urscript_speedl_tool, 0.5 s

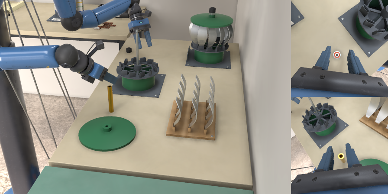R -142 605 1200, 54 64 54, 71 0 -70, 34. L -13 648 1633, 26 86 -43, -85 -1 -52, 46. Base. Camera 750, -1 50 87, 100 1 0

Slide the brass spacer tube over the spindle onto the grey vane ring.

speedl(in_tool([-0.023, -0.001, 0.020, 0.02, 0.01, 0.00]), a=5) # right
rq_move(163) # right
speedl(in_tool([-0.001, 0.000, 0.000, 0.00, 0.00, 0.00]), a=5) # left
rq_move(131) # left
set_base([0.000, 0.000, 0.000])
